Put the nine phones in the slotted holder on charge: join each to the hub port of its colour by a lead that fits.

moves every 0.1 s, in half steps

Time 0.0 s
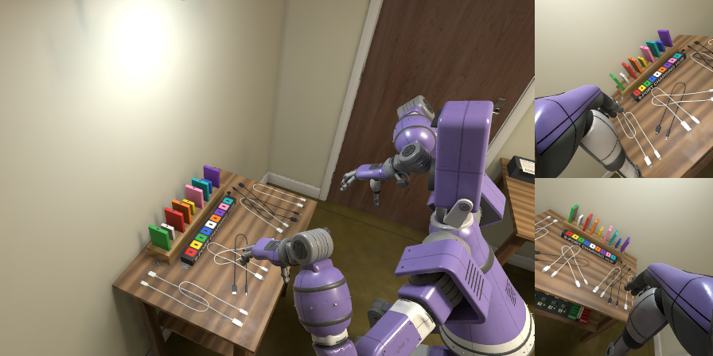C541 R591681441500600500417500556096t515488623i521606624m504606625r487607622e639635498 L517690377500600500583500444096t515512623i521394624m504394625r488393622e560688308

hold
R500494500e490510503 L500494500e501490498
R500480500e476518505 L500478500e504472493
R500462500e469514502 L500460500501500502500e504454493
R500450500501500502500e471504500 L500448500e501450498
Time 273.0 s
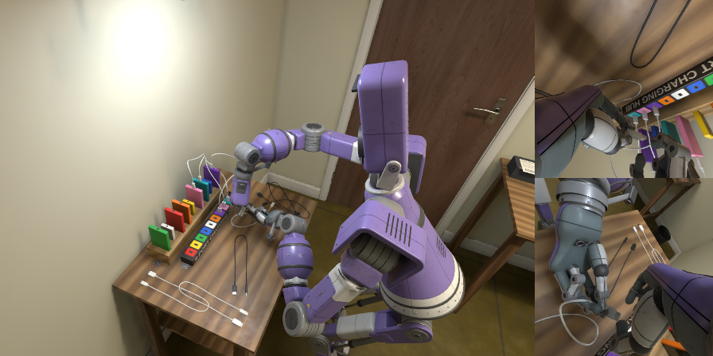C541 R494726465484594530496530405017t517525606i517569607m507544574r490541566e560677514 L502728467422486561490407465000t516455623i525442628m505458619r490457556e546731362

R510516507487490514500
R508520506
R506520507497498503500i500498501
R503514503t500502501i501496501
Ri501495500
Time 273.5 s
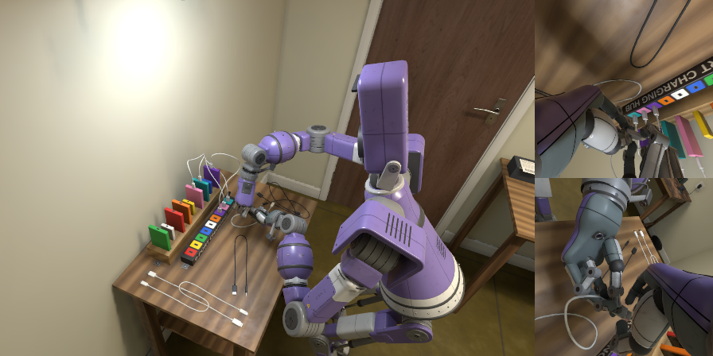C541 R496730466476594523498523403015t517526606i517568608m507544574r490541566e566681518 L502728467422486561490407465000t516455623i525442628m505458619r490457556e546731362

Rt500503500i501495500
Rt500503500i500495500
Rt500503500i500495500
Rt500503500i500495500
Rt500503500i500495500
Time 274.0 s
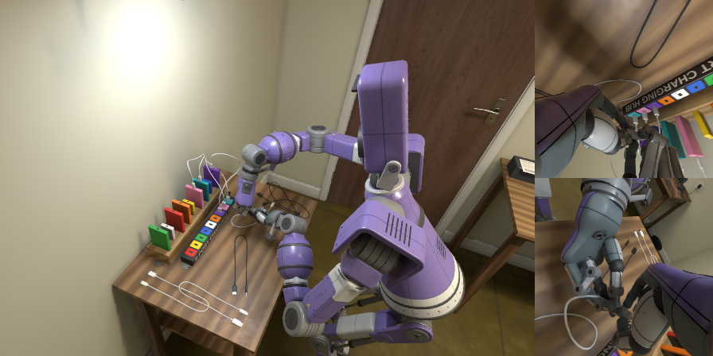C541 R496730466476594523498523403007t517530607i518560608m507544574r490541566e566681518 L502728467422486561490407465000t516455623i525442628m505458619r490457556e546731362

Rt500503500i500500499
Rt500500499i500498499
Rt501504498i501494497m500500499r500500499
Rt501508496i502489495m500500497r500500497
Rt502511495i503487493
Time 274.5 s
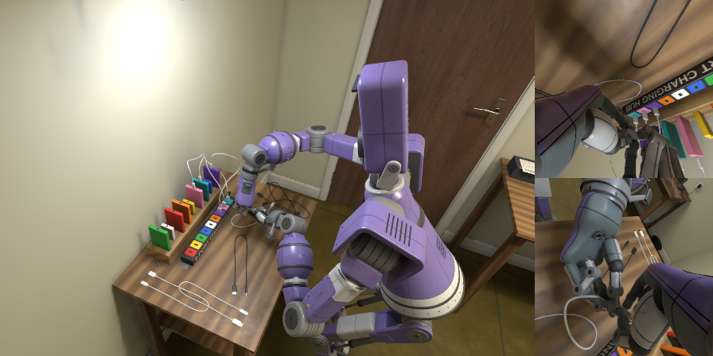C541 R496730466476594523498523403005t518532606i518560609m507544573r490541564e566681518 L502728467422486561490407465000t516455623i525441628m505458619r490457556e546731362

Rt501511495i503487492m500500497r500500497
Rt501512494i502485491m500500497r500500497
Ri500486492m500500497
Rm500500497r500500497
hold
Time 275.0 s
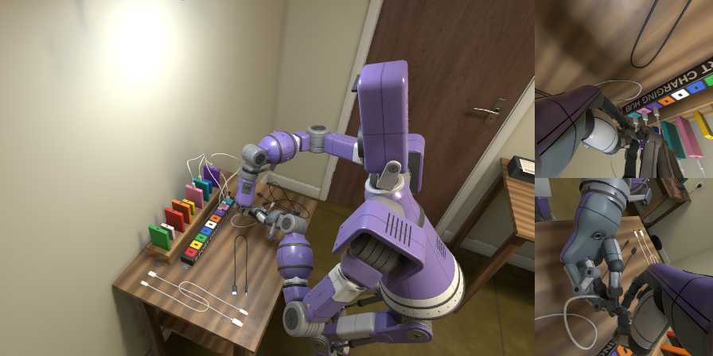C541 R496730466476594523498523403003t518533606i520558609m507544568r490541560e566681518 L502729467422486560490407465000t515454623i526442628m505458619r490457556e546731362

Rt502513493i502485491m500500497r500501497 Lt505466479i493526489m500507496
Rt502514492i502484490m500500497 Lt503477487i495519492m500500499r500501502
Rm500500497r500501498 Lt501502498i498503496m500485504r500503506
Rm500501498r500501499 Lt500520502i499489499m501479505r500502506
Rm500501498r500501499 Lt499523502i499489498m501479505r500501506
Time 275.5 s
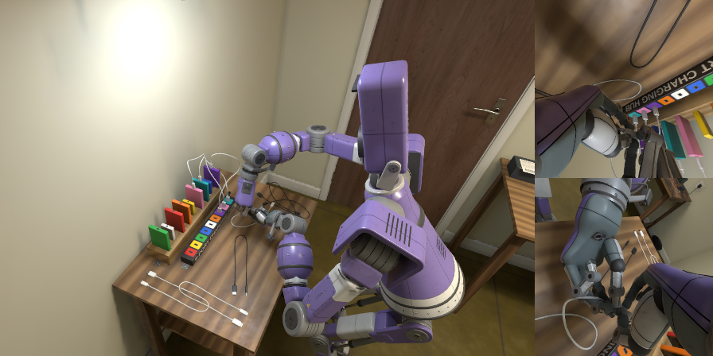C541 R496730466476594523498523403003t518533607i519558608m507544564r490542557e566681518 L502728467422486560490407465001t516458622i525438626m505447622r490459561e546731362

Lt499521502i499491498m501480504r500500505
Lt500508501i498496499m502485503
Lt500501500i499500500m501495501
Lm500502500
hold
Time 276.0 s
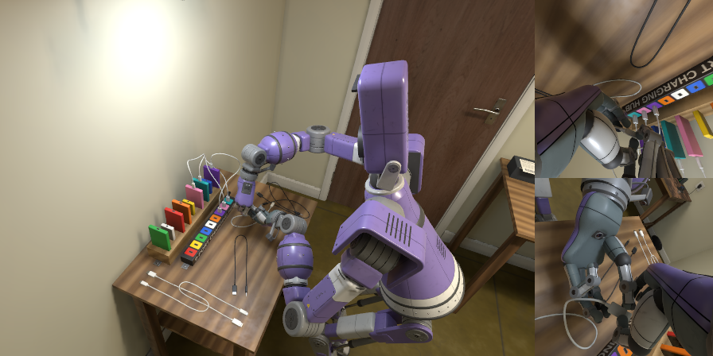C541 R496731466476594523498523403004t518533607i519557608m507545563r490543556e566681518 L502728467422486561490407465032t515476624i524430625m507428626r490459566e546731362

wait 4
Rt501516490
hold
L502500499
L514504492
L529506484
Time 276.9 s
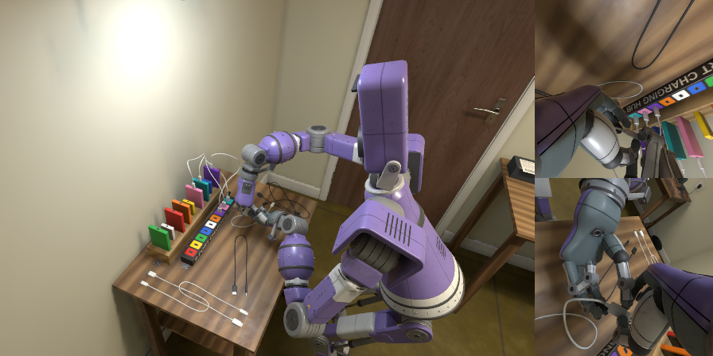C541 R496731466476594523498523403004t518533607i519557608m507545563r490543556e566681518 L504729466422486561490407465030t515476624i524431625m506430626r490459566e547731361

L537508475501502502500
L536510473499508504500
L527512472500516508500m500501499
R499500502499500498500 L517512472500526515500m500502499
R501502502502504493500i502486492e493488498 L501512473500538521500m500502499
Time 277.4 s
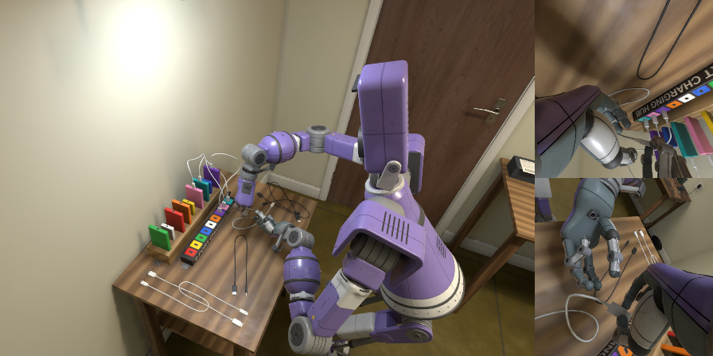C541 R496731467477595523498523403004t518533608i519557608m507545563r490543556e566681518 L511731459432480571493406466030t515476624i524431625m506431625r490459566e549729349

R502502501504510486500 L487512477500544523500
R504502501508516477500 L482510480501538518500
R507504504508518471500 L487508485500528515500
R505504505509516473500 L494504493500516508500
R505504505507514479500 L497502497
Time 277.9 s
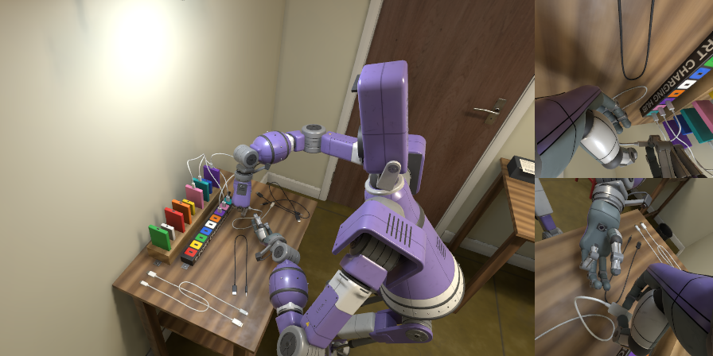C541 R498731468500595531491531405004t518533608i518557608m507545563r490543556e560678514 L509733456455472585497405468030t515476624i524431625m506431625r490459566e540717336

R502502501503508489500
hold
hold
hold
L497496503490500503500t500496500i500504500m500504500
L496492507477500506500
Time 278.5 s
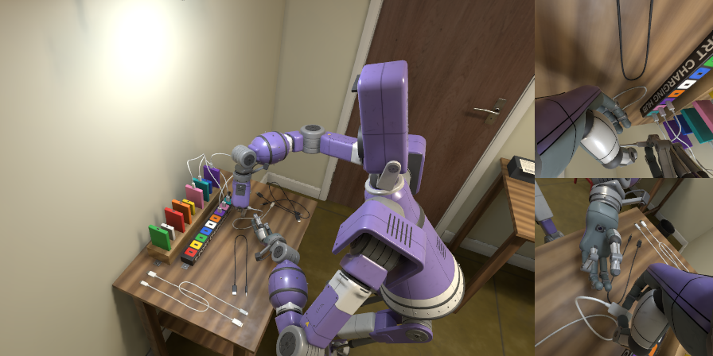C541 R498732468504595532490532406004t518533608i518557608m507545563r490543556e559678512 L509733456455474585497405470028t515475624i524431625m506432625r490459566e538716336

Rt502516489i503487493 L493488512463500510500t500496500i500504500m500504500
L492484515453500511500t500496500
L490482515449502512500t501484495i499508498m500507497r500500498
L490484515449502512500t500497500i499501500m500501500r500501500
L487490520461502511500t500503501i500499501m500498501
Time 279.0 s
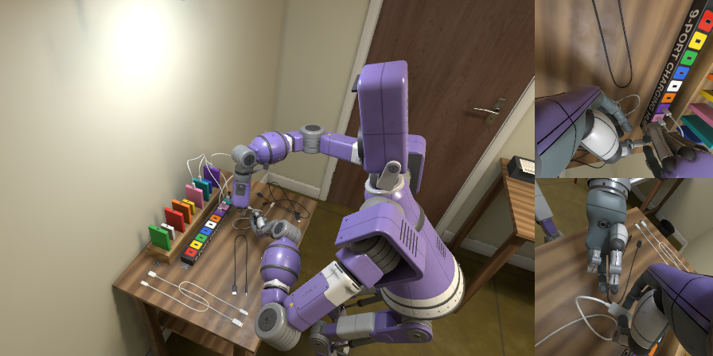C541 R498732468504595532490532406004t518533608i518557608m507545563r490543556e559678512 L507730460457504590507401507008t516463622i523439624m506439623r490460565e523709348

L484496525477500506500e478496554
L481500528488500503500r500500501
L481502528t500498500i500503500m500503500
Lt500495500i500506500m500505500
L495500505i500506500m500505500
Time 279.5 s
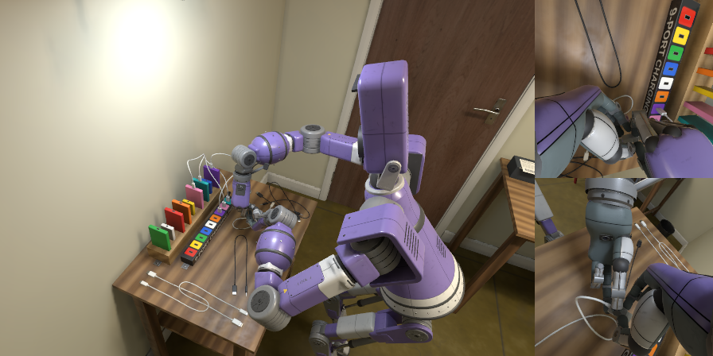C541 R498732468504595532490532406004t518533608i518557608m507545563r490543556e559678512 L503730466457513589510402519014t515468624i524439626m506438625r490460566e519708357

Lt500496500i500506500m500505500
Lt500496500i500506500m500505500
Lt500496500i500507500m500505500
Lt500500499i500503499m500501499
Rt501517488i502487494 Lt501485494i498509496m499507496r500499499
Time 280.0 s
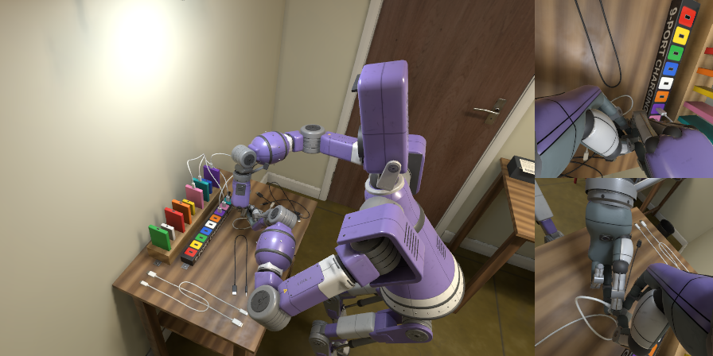C541 R498731468504595532490532406004t518533608i518557608m507545563r490543556e559678512 L503730466457513589510402519006t515465625i525445627m506443626r490460566e519708357

Lt504470486i496515492m499514492r500500497
Lt506461478i495520489m499518490
R502502501502500499500i496486492 L496500499500498500500m499514492r500500497
Lt505461478i496521490r500500497
R502500501 Li496522490r500500497
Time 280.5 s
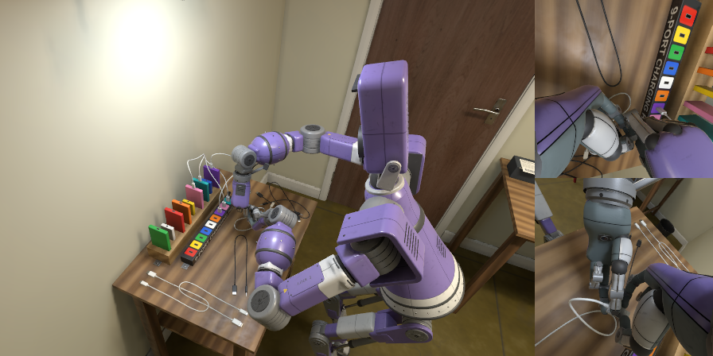C541 R498732468504595532489532406003t515534607i522558609m507545563r490543556e559678512 L503730466457512589510402518002t515462623i522444625m503446624r490460562e519708358

Rt506516488 Lt505463479m502514492r500500497
hold
Lr500499497
hold
Rt503513492i500488494
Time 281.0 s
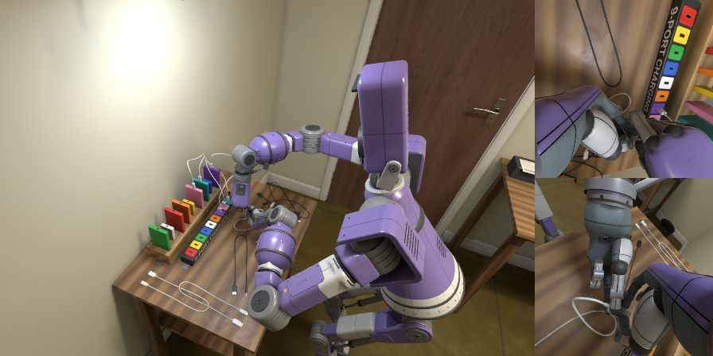C541 R498731468504595532490532406003t517533607i520558609m507545563r490543556e559677512 L503730466457512589510402518002t515462623i524445626m508445624r490459558e519708358

Rt501505497i500496498 Lr500499499
Rt500499500i501500500
Ri501501500
Rt500498500i500502500 Lm496517491r500499499
Rt500497500i500503500
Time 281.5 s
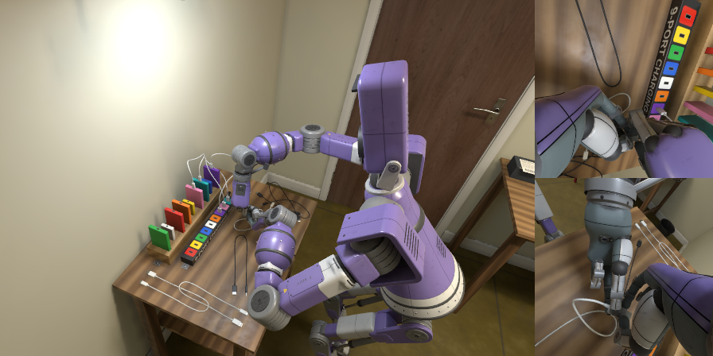C541 R498731468504595532490532406005t516532607i520559608m507545563r490543556e559677512 L503730466457512589510402518002t515462623i524445626m509445624r490458556e519708358

Rt500494501i500508501m500500502r500499502 L499500498
Rt500492501i498512500m500499506r500499505
Rt501495500i498512500m500498507r500498506
Rt501499499i498510500m500499507r500498506
Ri497505499m499500506r500499505
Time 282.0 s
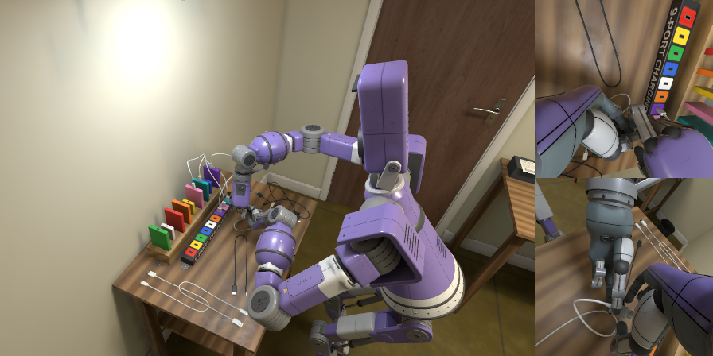C541 R498732468504595532490532406019t517524608i518572608m507543570r490540562e559678512 L503730466457512589510402518001t515462623i524446626m509444625r490457556e519708357

Rt500501499i498499500
Ri500496500
Ri501495500m500500501r500500501
R498498499 Lt506464480m496518490
R493490498
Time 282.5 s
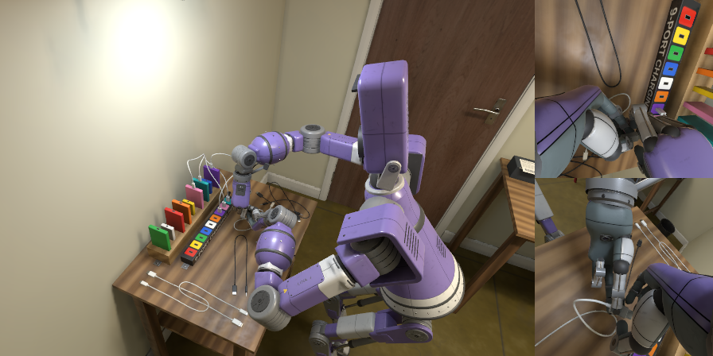C541 R498732468504595532490533406016t517525607i517569607m506543574r490540566e559678512 L503730466457512589510402518001t515462623i524446626m508444625r490457556e519708358

R489478499
R488468510
R493462527 L500500500501500498500t506462479m501519489
R507458554496506501500 L496500501506494492500
R522460577493512504500 L490502503512488484500
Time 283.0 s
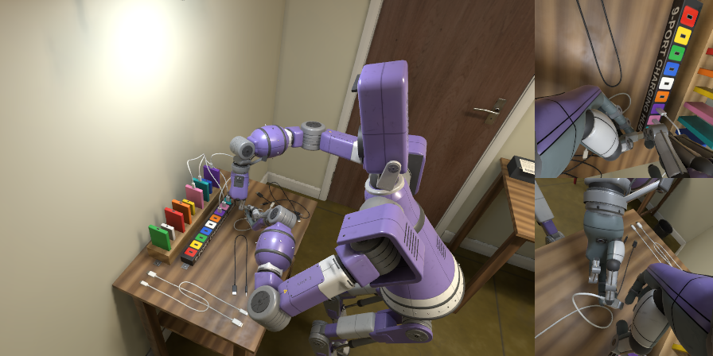C541 R497724473504595532488532406016t517525607i517569607m506543574r490540566e559674514 L502730466456512589507402517001t515461623i524446626m505445625r490457556e520708357

R548482588487522506500 L487504504521482478500
R570508593483532507500e611512585 L482504503525478470500
R582524593481538507500e632516584 L478504504530474465500
R584526591480538510500e638514569 L477502506533472462500
R585528588480538510500e642512554 L477502506533470462500
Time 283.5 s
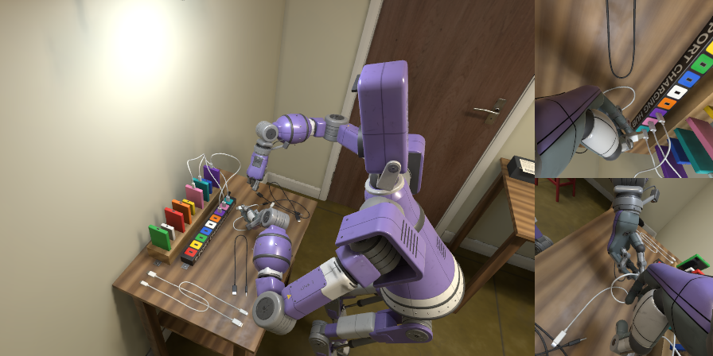C541 R513725495504599517462517409016t517525607i517569607m506543574r490540566e587676533 L497731467441506581480402493001t515461623i524445626m506444625r490457556e524713356

R585528588479538508500e642502539 L474502505533470462500
R580526584479536508500e632494525 L474502505532470460500
R574524579481532507500e618486515 L474504505534470459500
R559520562485526506500 L474502505535470461500
R542514546491520505500 L474502505535470461500
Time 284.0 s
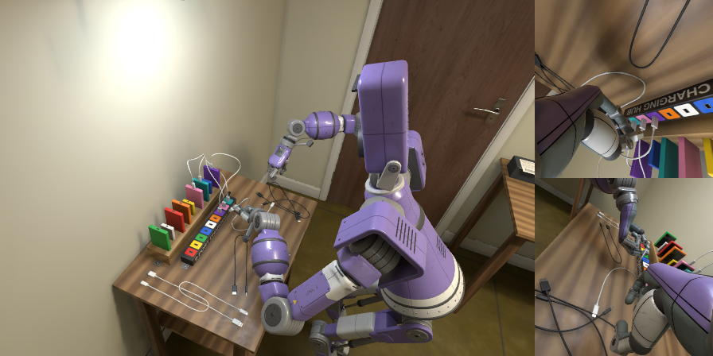C541 R532731515499600500436499423016t517525607i517569607m506543574r490540566e619675540 L490731467424508564455422457001t515461623i524445626m506444625r490457556e530720358

R523508523 L473500508533470462500
R509504510498504501500 L473500508532470460500
L473500506534470459500e534530526
L474500505534470459500
L475500507533470462500
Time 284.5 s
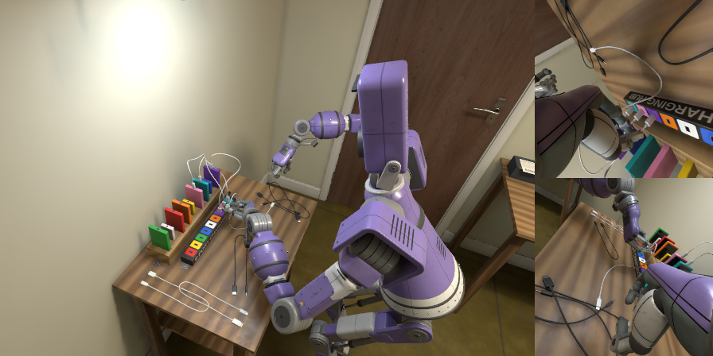C541 R535732518497600497432496427016t517525607i517569607m506543574r490540566e623674540 L483732468414521547449458425001t515461623i524445626m506444625r490457556e538727363

L473500506533470464500
L473504506531472464500
L473512506526476468500
L474528510517484479500
L476544509510492491500
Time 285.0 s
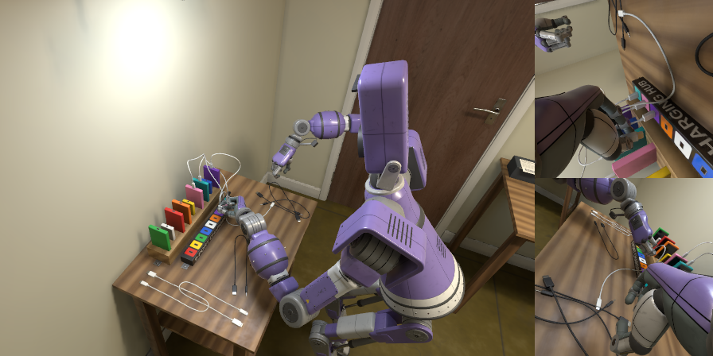C541 R535732518497600497432496427016t517525607i517569607m506543574r490540566e623674540 L476735469414536535460491409001t515461623i524445626m506444625r490457556e544731371

L477548508
L481542507
L489524505
hold
hold
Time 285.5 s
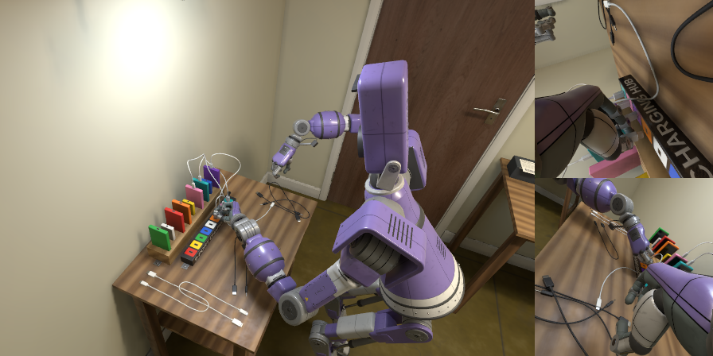C541 R535732518497600497432496427016t517525607i517569607m506543574r490540566e623674540 L472744471413537534461494408001t515461623i524445626m506444625r490457556e543731372

hold
L500502500507504504500
L500504500517508508500
L499506498521510509500
L499504498519510509500
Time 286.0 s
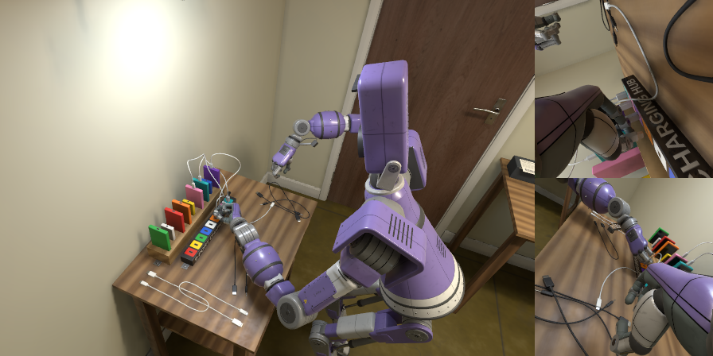C541 R535732518497600497432496427016t517525607i517569607m506543574r490540566e623674540 L472744471414529541457500410001t515461623i524445626m506444625r490457556e541729367

L499508498512506507500
L499510498
L500512500
L500508500
L503508497
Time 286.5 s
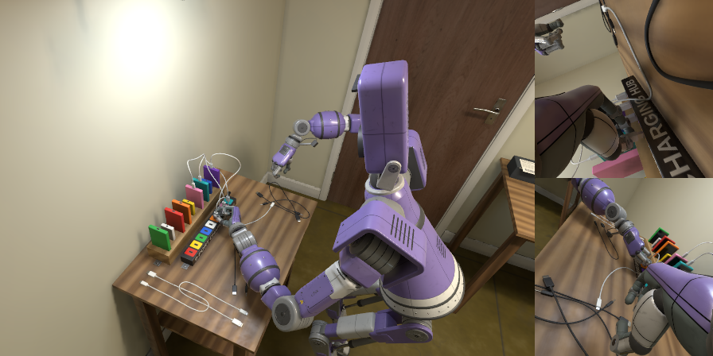C541 R535732518497600497432496427016t517525607i517569607m506543574r490540566e623674540 L472746471414524545455504411001t515461623i524445626m506444625r490457556e538727364

L507506496
L507502496496500495500
L505500496495500489500e510508506
L496500501489500476500
L491500505486500466500
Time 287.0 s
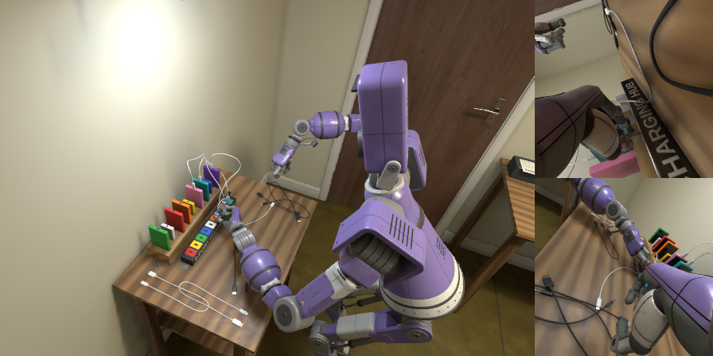C541 R535732518498600497432496427016t517525607i517569607m506543574r490540566e623674540 L472746471416532544455504411001t515461623i524445626m506445625r490457556e539727365

L492500502488500472500
hold
hold
hold
L499508498t506460476i494525488m499520488
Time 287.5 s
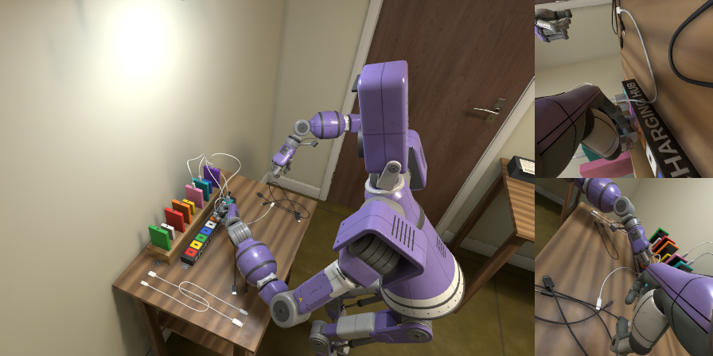C541 R535732518497600497432496427016t517525607i517569607m506543574r490540566e623674540 L471746471420544542455505411001t515461623i524445626m506445625r490457556e536726367

L499514498t506459475i494525487m499521488
L499516498
L499518496t507459475
L496520495
L496522495
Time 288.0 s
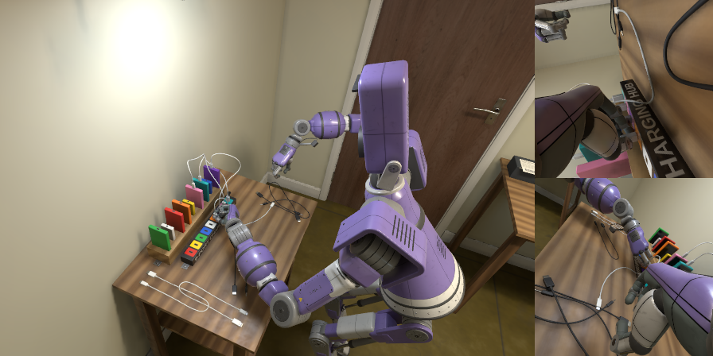C541 R535732518497600497432496427016t517525607i517569607m506543574r490540566e623674540 L471748471421543543455506411001t514461623i524445626m505445625r490457556e536726367

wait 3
L496518495
L496520495
hold
Lt506467483i495519491m500516491
L496512495t502488496i499507498m500506498
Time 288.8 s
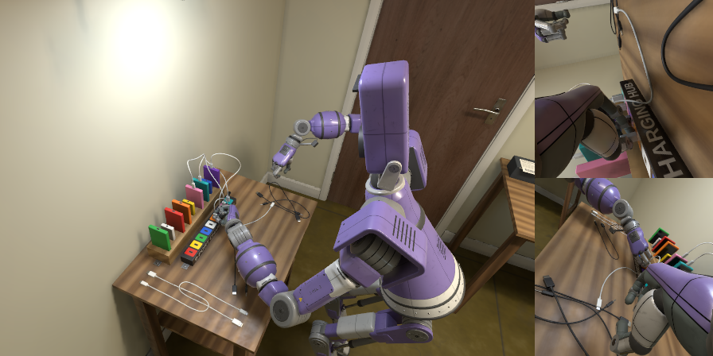C541 R535732518497600497432496427016t517525607i517569607m506543574r490540566e623674540 L471748471420542543455506411001t516462623i527446626m504445625r490457556e536726367

L498506494t499500500i499499500m500499500
L498506494t498501499i497498500
L497500497t499501500i499499500m500498500
Lt500502499i499499499m500499499
L499498498t500505500i500494499m500495499r500501502
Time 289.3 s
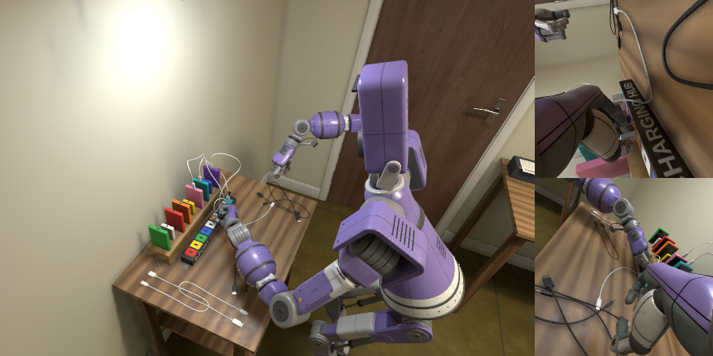C541 R535732518497600497432496427016t517525607i517569607m506543574r490540566e623674540 L471748471421544542455505411008t514464623i524441626m505441625r490457556e536726367

L509494493t501505501i499494499m501495500r500501505
L521488486i499495499r500501505
L526482476i500499500m501500500r500501506
L528478465i500501500m501501500r500501505e526510466
L529470446r500501504e527506447
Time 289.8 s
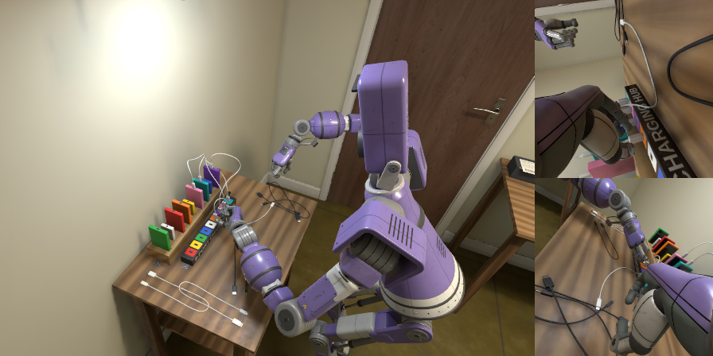C541 R535732518497600497432496427016t517525607i517569607m506543574r490540566e623674540 L476744465421544542455505411017t515469624i524437625m506437625r490459564e540728362

L533464426e526498428
L534460414i500501500e526488414
R499498498 L532464414r500500501
L526470430
L519478449
